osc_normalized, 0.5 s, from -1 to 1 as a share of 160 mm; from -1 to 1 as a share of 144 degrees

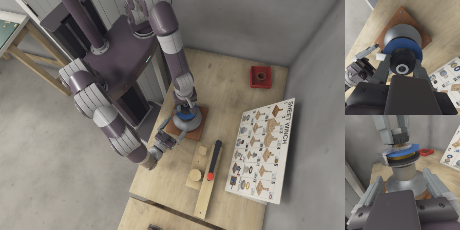R 386 -78 124, 6 100 -2, 100 -6 1, 94. L 392 -5 206, 0 0 -100, 70 71 0, 54. Base. Camera 619 -305 1033, -28 26 -92, 84 54 -11

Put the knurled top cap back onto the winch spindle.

[0.217, -0.374, 0.071, -0.078, 0.019, -0.096, -1.00, 0.003, 0.005, -0.001, -0.006, 0.001, -0.436, 0.06, 0.000, 0.000, 0.000]
